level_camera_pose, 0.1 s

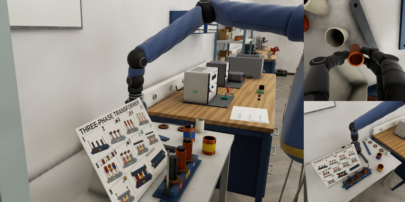R -70 484 1176, 0 100 0, 86 0 51, 29, tips 0 -25 175, 15 26 177, -15 26 177. Base. Camera 551, 0 26 97, 100 -1 0
R482621544500600500586500551029t500500500i500500500m500500500 B500500500

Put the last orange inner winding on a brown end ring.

R482609544500600500586500551014t500525489i500479493m500478493
